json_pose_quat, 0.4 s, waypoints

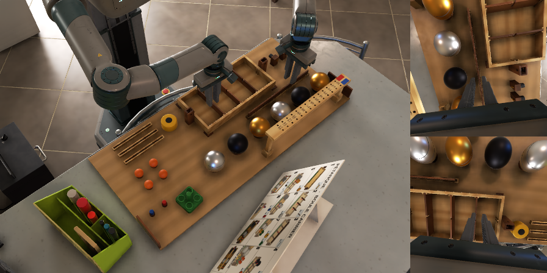R 537 5 981, 0 0 -100, -8 -100 0, 18. L 646 292 980, 0 0 -100, -100 2 0, 20. Base. Camera 1197 -598 2181, -40 34 -85, 65 76 0
{"right": {"position": [0.537, 0.005, 0.981], "rotation": [0.001, 0.999, -0.042, 0.000], "gripper": 0.018}, "left": {"position": [0.646, 0.292, 0.980], "rotation": [0.000, 0.702, -0.713, -0.001], "gripper": 0.020}, "base": [0.000, 0.000, 0.000]}

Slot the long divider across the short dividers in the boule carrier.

{"right": {"position": [0.612, -0.029, 1.026], "rotation": [0.002, 0.981, -0.192, -0.002], "gripper": 0.052}, "left": {"position": [0.646, 0.286, 0.966], "rotation": [0.000, 0.702, -0.713, 0.002]}}
